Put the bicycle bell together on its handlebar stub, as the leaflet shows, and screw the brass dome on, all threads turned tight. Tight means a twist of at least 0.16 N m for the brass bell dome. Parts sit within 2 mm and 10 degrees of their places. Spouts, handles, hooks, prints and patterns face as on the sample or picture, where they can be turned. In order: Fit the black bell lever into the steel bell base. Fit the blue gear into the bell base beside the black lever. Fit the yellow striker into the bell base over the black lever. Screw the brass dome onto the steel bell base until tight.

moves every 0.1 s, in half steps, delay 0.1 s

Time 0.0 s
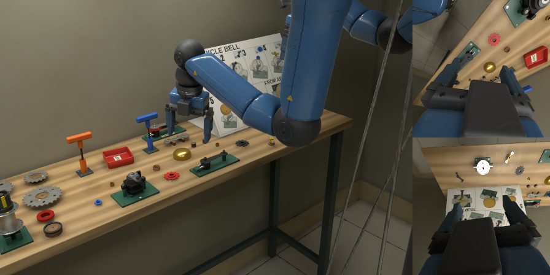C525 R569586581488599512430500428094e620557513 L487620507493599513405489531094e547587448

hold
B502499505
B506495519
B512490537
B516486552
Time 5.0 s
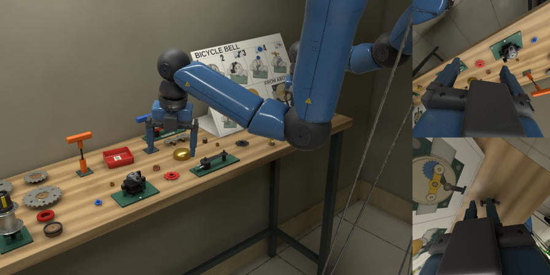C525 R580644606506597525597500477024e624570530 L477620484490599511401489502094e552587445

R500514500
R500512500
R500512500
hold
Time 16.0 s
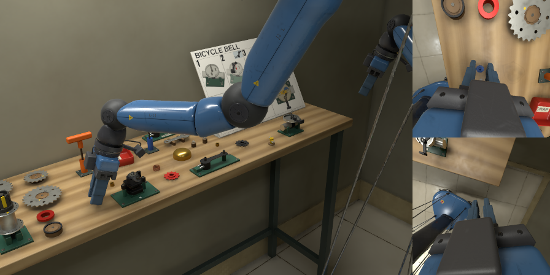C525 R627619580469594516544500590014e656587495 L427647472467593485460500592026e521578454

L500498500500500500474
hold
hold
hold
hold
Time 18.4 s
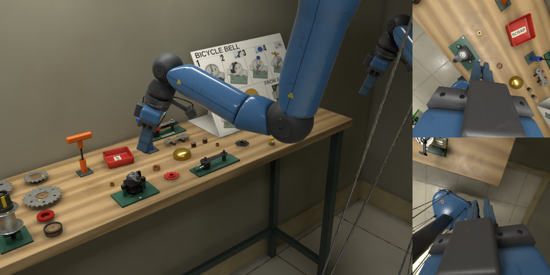C525 R627619580469594516544499590014e656587495 L462622499464593509523500597008e548586450

L590494572500548500500
L590494572501548498500
L590496572501548498500
L591498570500548500500
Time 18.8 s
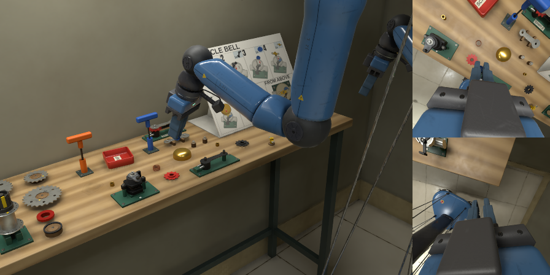C525 R627619580469594516544500590014e656587495 L481620514470593521556500583008e554587447

L591498570500548500500
L591498570501548498500
L591498570501548498500
L591498570501548498500
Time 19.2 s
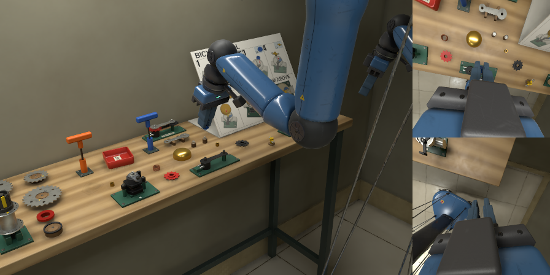C525 R627619580469594516544499590014e656587495 L502619529479593530582500558008e556587447

L592500568501548498500
L592500568501548498500
L592502568500548500500
L592502568500548500500
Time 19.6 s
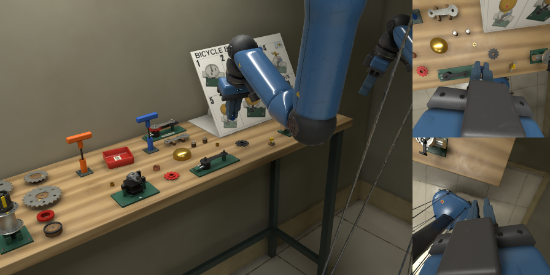C525 R627619580469594516544499590014e656587495 L522619544491593535597500525008e555586453

L592502568501548498500
L590504567501548498500
L591506565500548500500
L591506565500546500500
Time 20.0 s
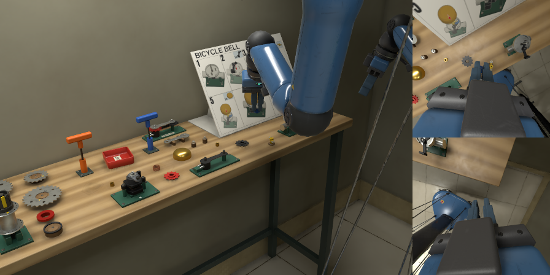C525 R627619580469594516544499590014e656587495 L542620558504593536599500488008e556584463

L591506565501546498500
L591510563501546498500
L584514559500544500500
L572518552500538500500
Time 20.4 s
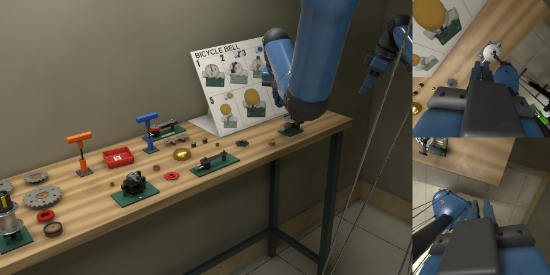C525 R627619580469594516544499590014e656587495 L563622572516593532589500454008e558580476

L548522533501524498500
L521526515501512498500
L505524503
L500518500
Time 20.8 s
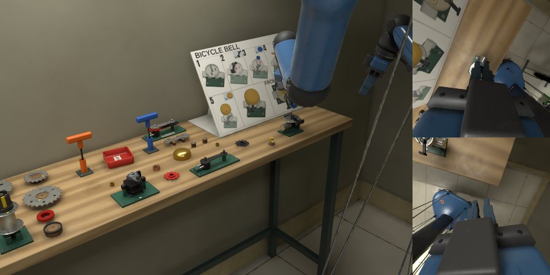C525 R627619580469594516544500590014e656587495 L572628579522593529580500440008e559578482

L498516499
L498514499
L500508500
hold
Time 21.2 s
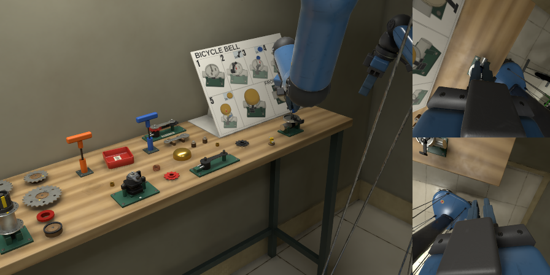C525 R627619580469594516544500590014e656587495 L571631579522593529580500441008e559578481

hold
hold
L498504499
L500508500
L500510500
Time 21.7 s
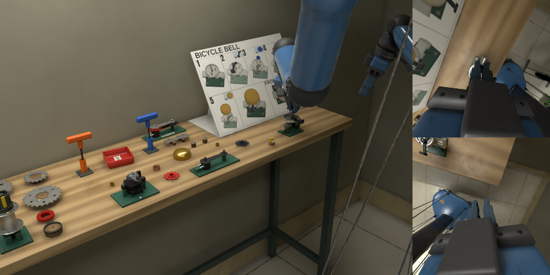C525 R627619580469594516544500590014e656587495 L571632579522593529580500441008e559578481

L500508500
hold
hold
hold
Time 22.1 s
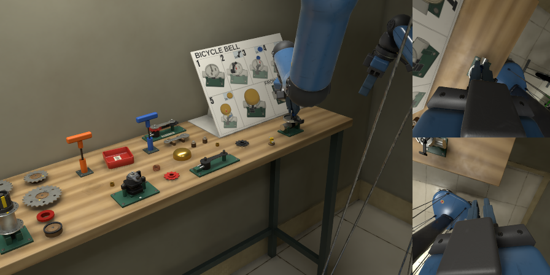C525 R627619580469594516544500590014e656587495 L571633579522593529580500441008e559578481

L500502500
L500506500
L500508500
L500506500499500502510
L500504500499500502507
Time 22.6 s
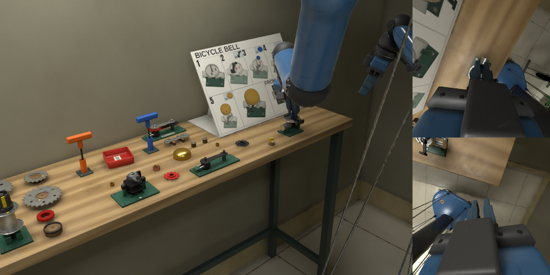C525 R627619580469594516544500590014e656587495 L571635579522593529580500441008e559578482

L500500500500500500500
hold
hold
hold
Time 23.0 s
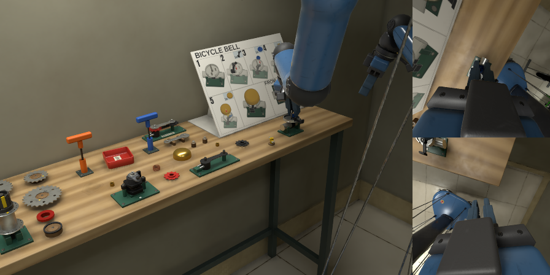C525 R627619580469594516544500590014e656587495 L571635579521593529580500441015e559578482

L500498500
L500490500
L500480500
L501472498
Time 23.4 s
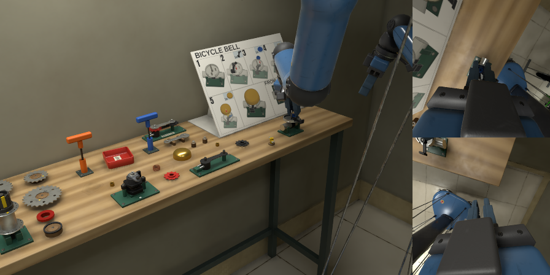C525 R627619580469594516544500590014e656587495 L571633579521593529580500441015e559578482

L501468498
L500470500
L500476500
L500486500
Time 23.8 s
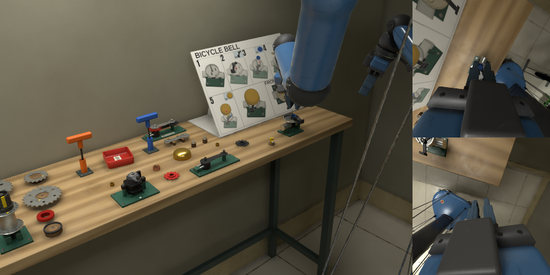C525 R627619580469594516544500590014e656587495 L571627579521593529580500441015e559578482

hold
L500498500
hold
L497498498500498500513
L485498482500490500500
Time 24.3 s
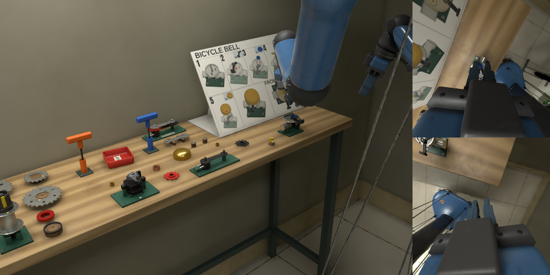C525 R627619580469594516544500590014e656587495 L571626578521593529581500441015e559578482

L472496465500478500500
L458502450499462502500
L448508442497448501500
L444516437497442501500
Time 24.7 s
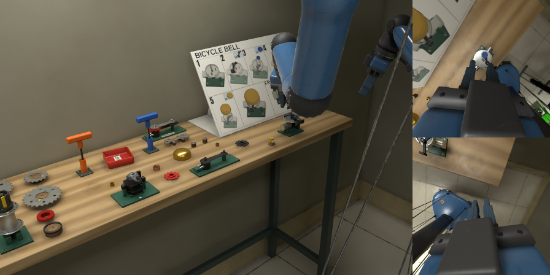C525 R627619580469594516544500590014e656587495 L562626569512594533594500465028e558582470

L446522438497442501500
L450530443497444501500
L455534450497450501500
L469534466497466501500
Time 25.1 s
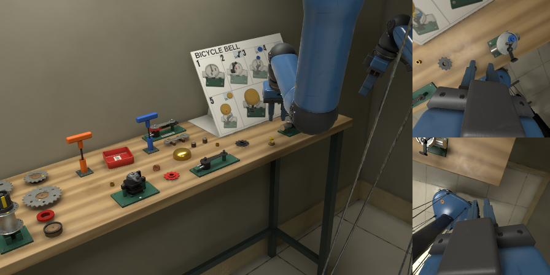C525 R627619580469594516544500590014e656587495 L551632556498594533600500507028e558586457

L486532480498482499500
L493520491500492500500
hold
hold
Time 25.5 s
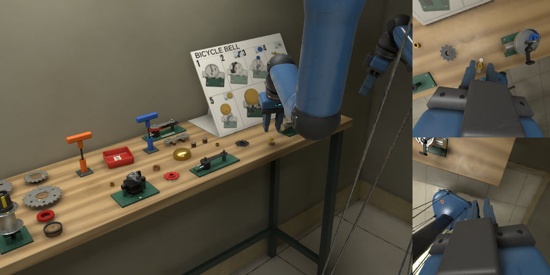C525 R627619580469594516544500590014e656587495 L549637553495594533599500515028e558586455

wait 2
L502514501500502500500
L500526500500504500500
L500526500
L500518500
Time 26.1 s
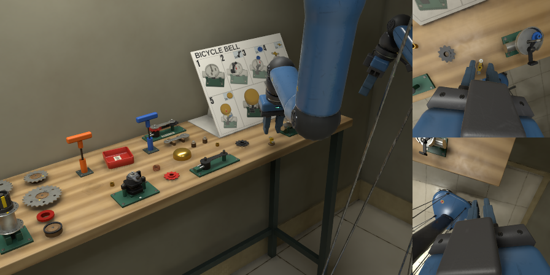C525 R627619580469594516544500590014e656587495 L549640554496594533599500514028e558586455

L500514500
L500512500
L500512500
L500512500
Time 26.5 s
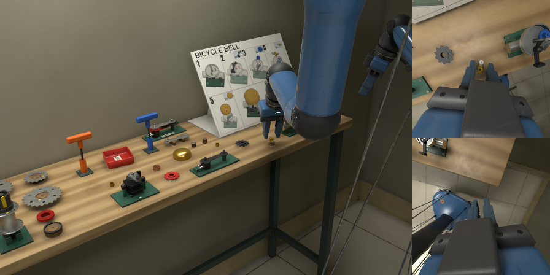C525 R627619580469594516544500590014e656587495 L549644554496594533599500514028e558586455

hold
hold
L500500500500502500472
hold
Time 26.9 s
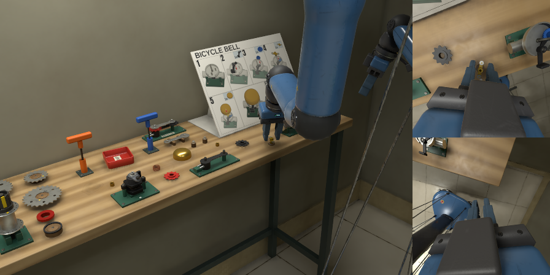C525 R627619580469594516544500590014e656587495 L549645554496594533599500513028e558586455

hold
hold
hold
hold
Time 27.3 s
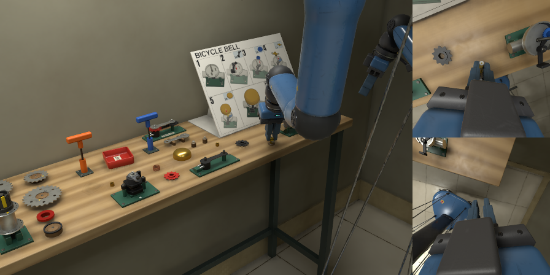C525 R627619580469594516544500590014e656587495 L549645554496594533599500513011e558586455

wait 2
L501490498
L501478498
L500470500
L502464501498502499500
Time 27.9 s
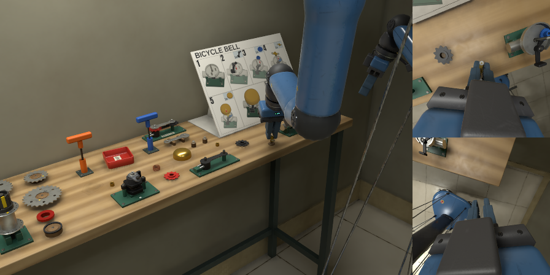C525 R627619580469594516544500590014e656587495 L549642554496594533599500513011e558586455

L508444510500512500500
L517428519500524500500
L531428534500542500500
L543440546500558500500
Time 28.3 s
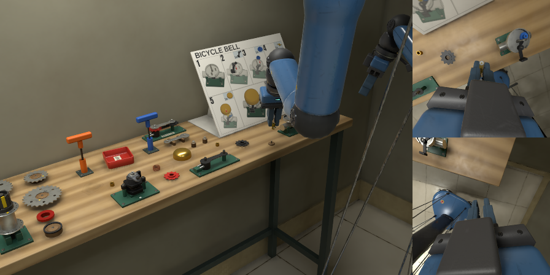C525 R627619580469594516544499590014e656587495 L552629556500594533600500499011e558585460

L548456552500566500500
L547472551498568499500
L545484550500568500500
L544494547500564500500
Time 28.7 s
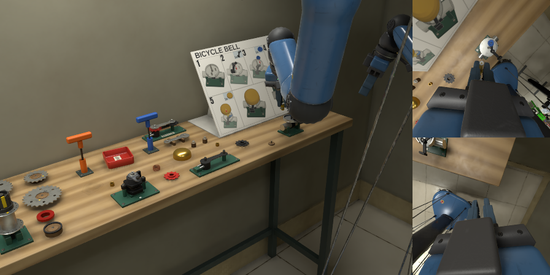C525 R627619580469594516544500590014e656587495 L562620568516595528587500451011e557581475

L537504536500552500500
L528510528500540500500
L514514515500524500500
L504516505
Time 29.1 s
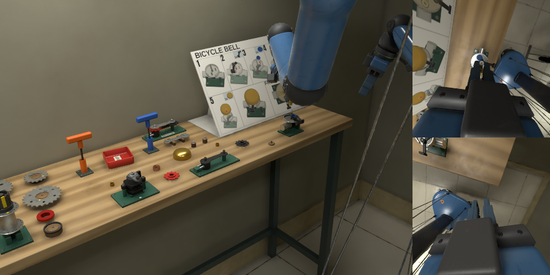C525 R627619580469594516544500590014e656587495 L570622575525595520564500423011e558576484

L500516500
L501514498
L501508498
hold
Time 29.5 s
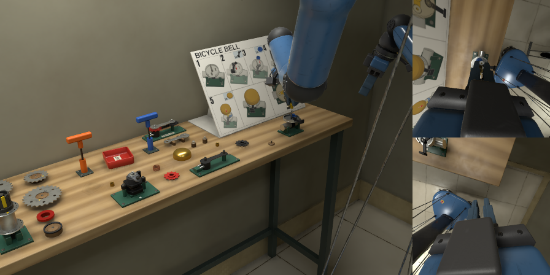C525 R627619580469594516544500590014e656587495 L570625575525595520563499422011e558576484

hold
L500502500502502501500
L500504500503504499500
L498506499
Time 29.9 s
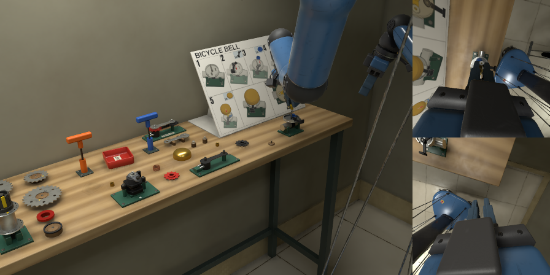C525 R627619580469594516544500590014e656587495 L570626575526594520561500421011e558577484

L498506499
L501506498
L501506498
L500504500
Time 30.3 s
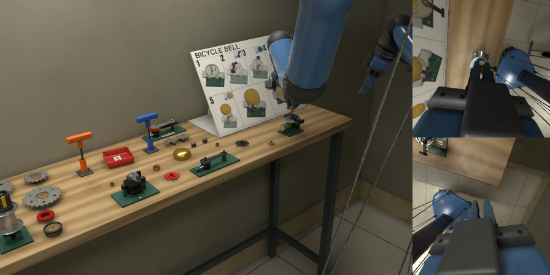C525 R627619580469594516544500590014e656587495 L570627575526594520561500421011e558577483

hold
hold
hold
L500506500
L500514500
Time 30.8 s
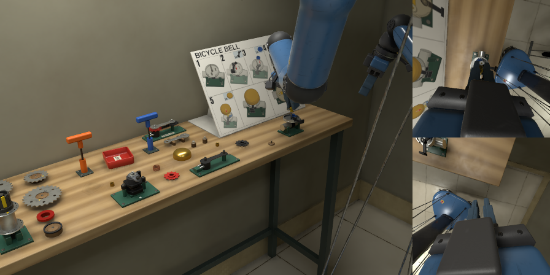C525 R627619580469594516544500590014e656587495 L570628575526594520561500421011e558577484

L500516500
L500518500
L500518500
L501516498
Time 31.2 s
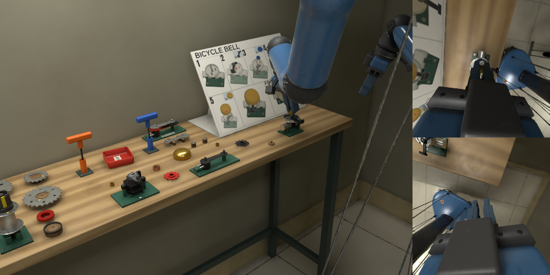C525 R627619580469594516544500590014e656587495 L570632575526594520561500421011e558577484

hold
L500502500
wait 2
L500500500500500500510
L500500500500500500508
hold
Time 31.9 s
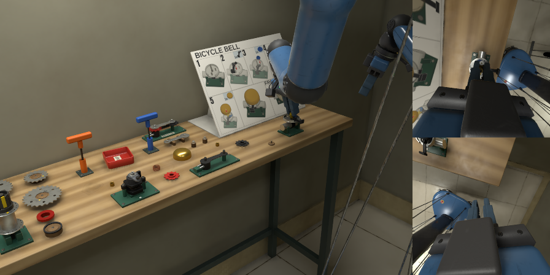C525 R627619580469594516544500590014e656587495 L570633575526594520561500421011e558577483

hold
hold
hold
L500494500
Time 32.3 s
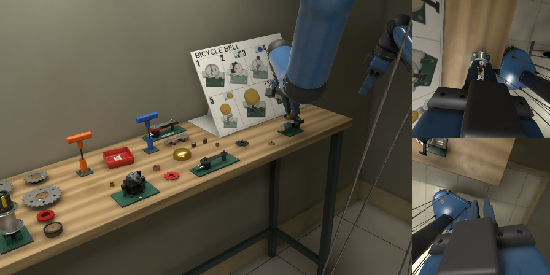C525 R627619580469594516544500590014e656587495 L570633575526594520561500421019e558577483

L500484500
L500474500
L501470498
L500470500
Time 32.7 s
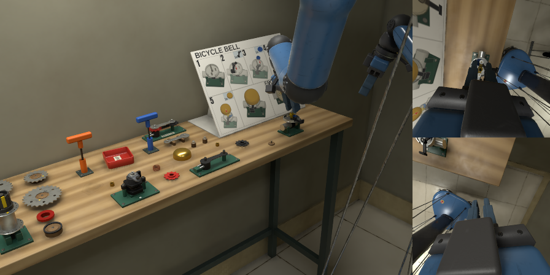C525 R627619580469594516544500590014e656587495 L570628575526594521561500421019e558577483

L498472499
L500480500
L500492500
L500498500
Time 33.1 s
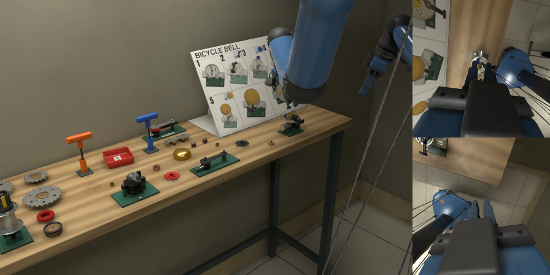C525 R627619580469594516544500590014e656587495 L570624575526594520561500421019e558577484

hold
hold
L477496489499496502540
L449494477496488502540
L425498465495478504540
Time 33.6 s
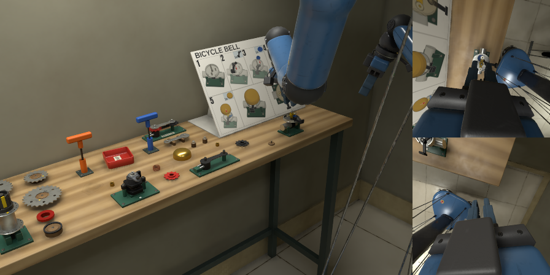C525 R628619580469594516544500590014e656587495 L564624573524595520565500424019e556578482

L411500462494470506540
L406504459494466506540
L408504460492464505537
L412506460492464505500
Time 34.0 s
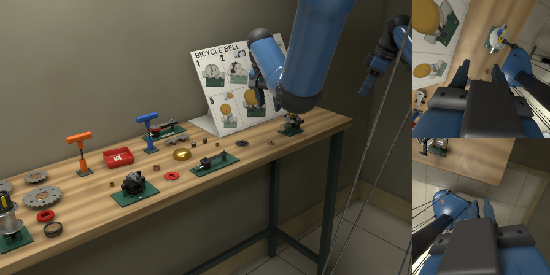C525 R627619580469594516544500590014e656587495 L544624564515597521582500442068e552580475

L414506461492464505500
L417508460491464504500
L417508463491464504500
L418510461491464504500
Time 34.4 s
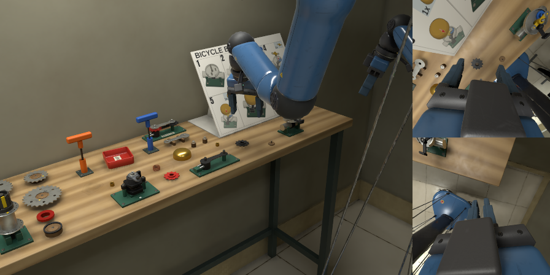C525 R627619580469594516544500590014e656587495 L525626556507598518594499467076e548581471

L420510462491464504500
L420510462489464503500
L420510462490464501500
L422512463490464501500
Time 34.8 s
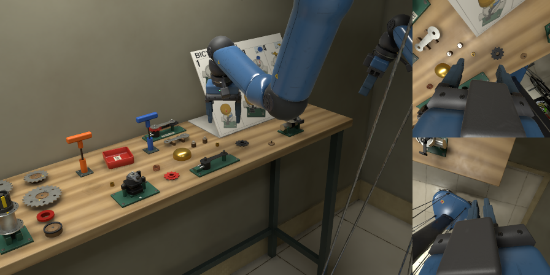C525 R627619580469594516544500590014e656587495 L507628548501599512600499494076e544581471

L425514463490464501500
L425516463491464499500
L425518463491464499500
L428524465491466499500
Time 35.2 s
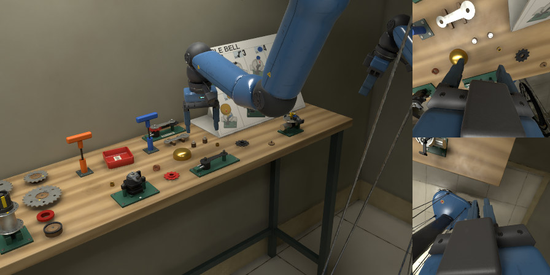C525 R627619580469594516544500590014e656587495 L490632540500600505598499522076e537579472

L435528469491468499500
L451530476494476499500
L470528484498486499500
L488518493500494500500
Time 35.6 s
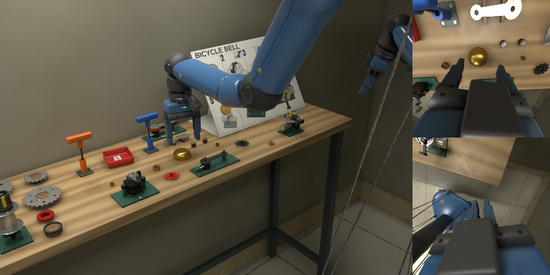C525 R627619580469594516544500590014e656587495 L479639534501600500592499540076e531576474

L498504499
L500498500499500502500
hold
hold
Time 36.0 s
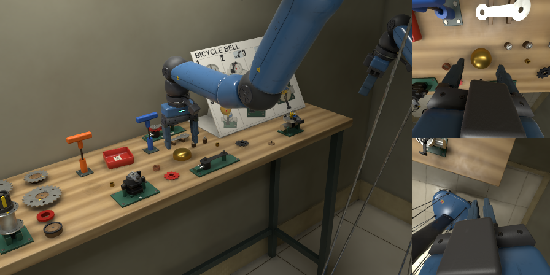C525 R627619580469594516544500590014e656587495 L479639534500600500591500540076e531576474

L500514500
L499528502
L500530500
L500526500
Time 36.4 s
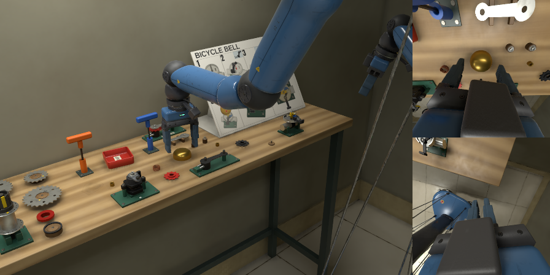C525 R627619580469594516544500590014e656587495 L479644534500600500591500540076e531576475

L500526500
L501524498
L501514498
hold
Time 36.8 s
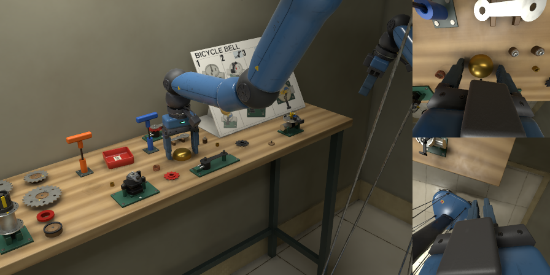C525 R627619580469594516544500590014e656587495 L479649534500600500591500540076e530575475

L500500500
L500500500500500500477
hold
hold
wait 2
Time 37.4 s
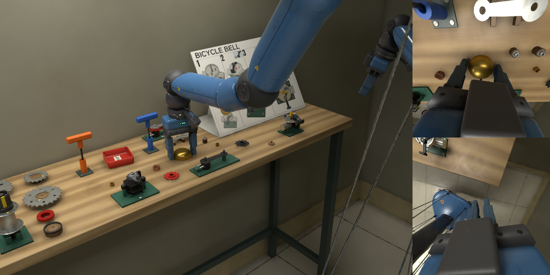C525 R627619580469594516544500590014e656587495 L479649534500600500591500540056e530575475

L500500500500500500494
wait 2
L500488500
L503474499500498500500
L513458505500490500500
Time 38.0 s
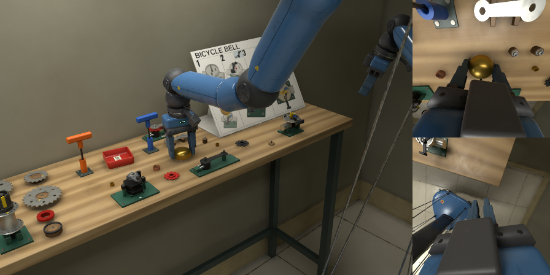C525 R627619580469594516544500590014e656587495 L479646534500600500591500541056e530576475

L528444512500478500500
L551440523500462500500
L571446533500446500500
L581458536500438500500
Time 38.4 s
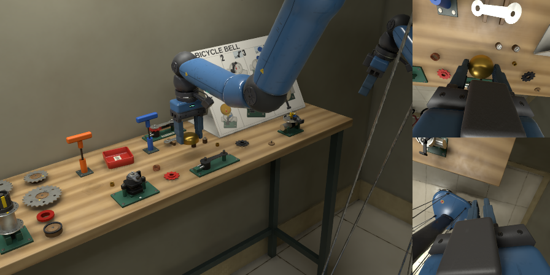C525 R627619580469594516544499590014e656587495 L489634539499600500576500565056e536578474

L583468537501436498500
L583476537501434498500
L580478538501434498500
L580482538501436498500
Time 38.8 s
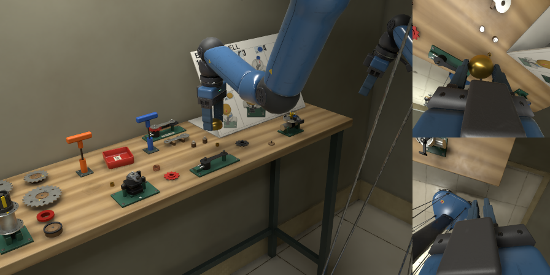C525 R627619580469594516544500590014e656587495 L508628547500600500536500593056e543579476

L582486539501436498500
L583488537500434500500
L583488537500434500500
L582490539501436498500
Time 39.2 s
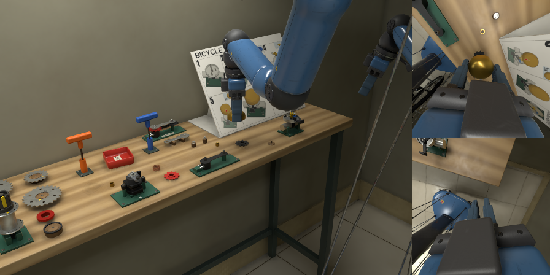C525 R627619580469594516544500590014e656587495 L526625555499600500487500599056e548578479

L582494539501436498500
L581496536501434498500
L583496537500434500500
L583500537500434500500
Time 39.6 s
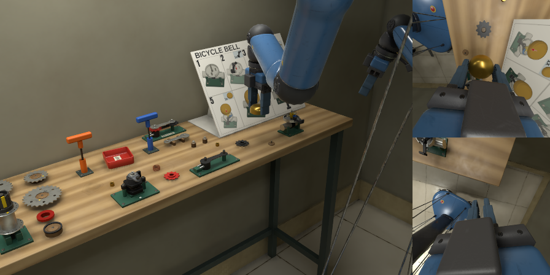C525 R627619580469594516544499590014e656587495 L544625563499600500442500581056e554576485

L582500539501436498500
L579504535501436498500
L575506535500440500500
L561508527500450500500
